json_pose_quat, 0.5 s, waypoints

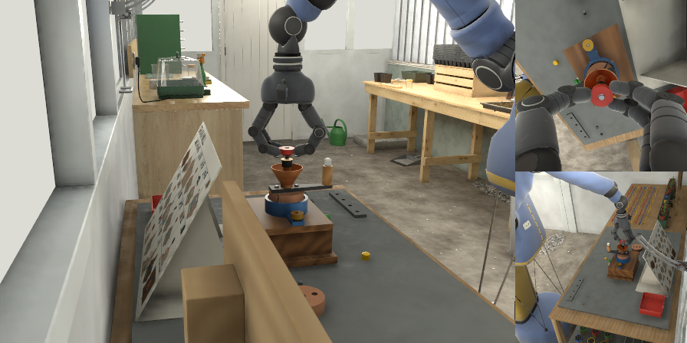R 783 -91 229, 0 0 -100, 82 -58 0, 24, tips 0 -25 159, 15 21 160, -15 21 160. Base. Camera 1203 888 487, -33 -91 -27, -94 34 -1
{"arm": {"position": [0.783, -0.091, 0.229], "rotation": [0.001, -0.888, -0.461, 0.002], "gripper": 0.024, "thumb": [0.000, -0.025, 0.159], "index": [0.015, 0.021, 0.160], "middle": [-0.015, 0.021, 0.160]}, "base": [0.000, 0.000, 0.000]}

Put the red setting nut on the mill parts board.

{"arm": {"position": [0.782, -0.093, 0.261], "rotation": [0.002, -0.896, -0.445, 0.002], "gripper": 0.009, "thumb": [0.000, -0.018, 0.156], "index": [0.015, 0.014, 0.156], "middle": [-0.015, 0.014, 0.157]}}
